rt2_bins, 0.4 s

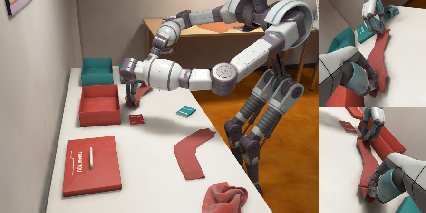R 673 -234 59, 1 0 -100, 90 43 1, 0, tips 22 52 151, 30 70 154, 6 67 152. L 831 -23 60, 1 -2 -100, 13 99 -2, 0, tips 23 -52 152, 30 -70 154, 6 -67 153. Base. Camera 1166 1404 789, -29 -83 -47, -95 32 2

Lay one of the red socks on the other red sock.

0 128 132 161 128 128 128 255 128 128 128 128 128 128 128 128 128 128 133 161 128 128 128 255 128 128 128 128 128 128 128 128 128 128 128 128
